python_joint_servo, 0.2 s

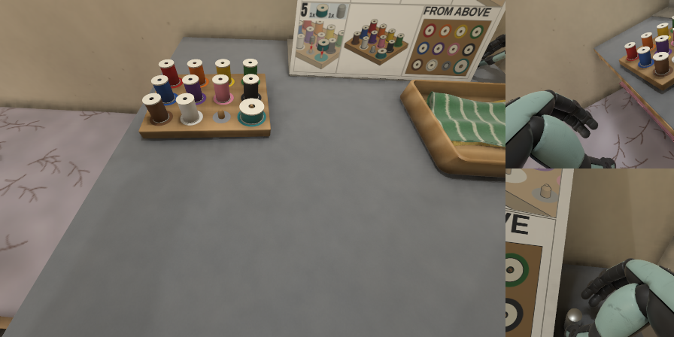R joints 98 72 -41 31 106 -63 36, 798 -543 36, 36 40 -85, 83 -56 9, 33, tips 13 17 104, 18 62 105, 4 62 105. L joints 82 143 -46 122 152 -56 31, 477 366 117, 1 -32 -95, -100 -4 1, 36, tips 13 -15 104, 18 -64 105, 3 -64 105. Torso joints 27. Base. Head 0 28. Camera 328 0 270, 55 0 -83, 0 -100 0
right.servo_j([1.715, 1.264, -0.718, 0.547, 1.846, -1.104, 0.636])
right.gripper.move(0.033)
right.move_thumb(0.013, 0.017, 0.104)
right.move_index(0.018, 0.062, 0.105)
right.move_middle(0.004, 0.062, 0.105)
left.servo_j([1.433, 2.503, -0.810, 2.130, 2.659, -0.972, 0.548])
left.gripper.move(0.036)
left.move_thumb(0.013, -0.015, 0.104)
left.move_index(0.018, -0.064, 0.105)
left.move_middle(0.003, -0.064, 0.105)
torso.move(0.027)
base.move(0.000, 0.000, 0.000)
head.move(0.000, 0.489)

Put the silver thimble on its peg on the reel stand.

right.servo_j([1.700, 1.264, -0.718, 0.560, 1.842, -1.090, 0.641])
right.gripper.move(0.032)
right.move_index(0.018, 0.062, 0.106)
left.gripper.move(0.037)
left.move_thumb(0.013, -0.016, 0.105)
